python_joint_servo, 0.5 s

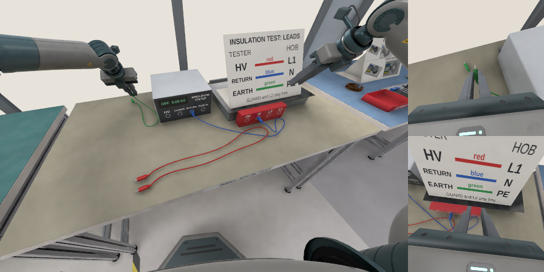R joints 86 69 -54 109 -97 90 26, 628 -434 205, 55 11 -83, 20 -98 0, 30. L joints 115 36 -123 85 -98 54 59, 823 296 87, 55 6 -83, 11 -99 0, 13. Torso joints 579. Base. Camera 135 -9 454, 68 -7 -73, -10 -99 0
right.servo_j([1.494, 1.213, -0.951, 1.910, -1.690, 1.569, 0.452])
right.gripper.move(0.030)
left.servo_j([2.003, 0.632, -2.143, 1.486, -1.709, 0.950, 1.038])
left.gripper.move(0.013)
torso.move(0.579)
base.move(0.000, 0.000, 0.000)

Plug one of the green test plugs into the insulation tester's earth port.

right.servo_j([1.493, 1.212, -0.952, 1.909, -1.691, 1.568, 0.451])
left.servo_j([2.185, 0.750, -2.186, 1.971, -1.823, 1.092, 1.404])
left.gripper.move(0.000)
